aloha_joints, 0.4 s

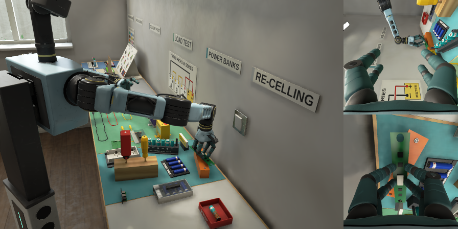R joints 76 58 -98 73 -92 69 38, 520 -402 79, 1 0 -100, -92 38 -1, 14, tips 19 -16 131, 19 14 131, -19 14 131, -19 -16 131. L joints 72 42 -94 73 0 66 69, 510 48 277, -13 -99 0, 0 0 -100, 78, tips 19 47 131, 19 -47 131, -19 -47 131, -19 47 131. Torso joints 814. Base. Camera -383 -948 762, 70 58 -42, 65 -76 3
[1.255, 0.739, -1.632, 1.282, -0.001, 1.154, 1.210, 0.70, 0.019, 0.047, 0.131, 0.019, -0.047, 0.131, -0.019, -0.047, 0.131, -0.019, 0.047, 0.131, 1.335, 1.012, -1.704, 1.278, -1.598, 1.206, 0.671, 0.12, 0.019, -0.016, 0.131, 0.019, 0.014, 0.131, -0.019, 0.014, 0.131, -0.019, -0.016, 0.131, 0.814, 0.000, 0.000, 0.000]

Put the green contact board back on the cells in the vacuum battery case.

[1.254, 0.739, -1.632, 1.280, -0.001, 1.155, 1.210, 0.70, 0.019, 0.047, 0.131, 0.019, -0.048, 0.131, -0.019, -0.046, 0.131, -0.019, 0.046, 0.131, 1.430, 1.051, -1.675, 1.503, -1.624, 1.336, 0.603, 0.00, 0.019, -0.007, 0.128, 0.019, 0.002, 0.126, -0.019, 0.000, 0.125, -0.019, -0.003, 0.126, 0.814, 0.000, 0.000, 0.000]
